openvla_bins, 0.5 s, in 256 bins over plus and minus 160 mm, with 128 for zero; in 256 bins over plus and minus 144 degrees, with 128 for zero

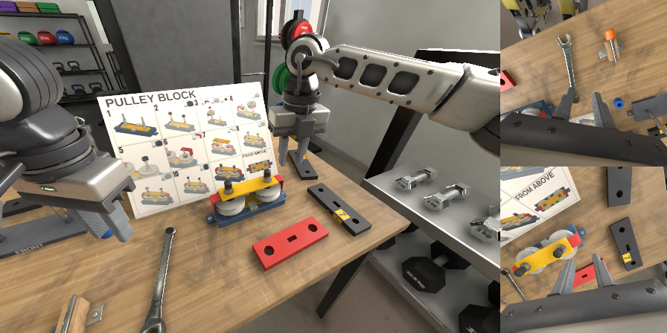R 96 -17 429, 0 81 58, 98 -10 15, 32. L -209 96 274, 0 81 59, -99 -9 12, 32. Base. Head 0 36. Camera 379, 0 -81 -58

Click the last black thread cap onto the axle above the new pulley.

188 132 124 128 128 128 74 128 128 128 128 128 128 75 128 128 128 128 128
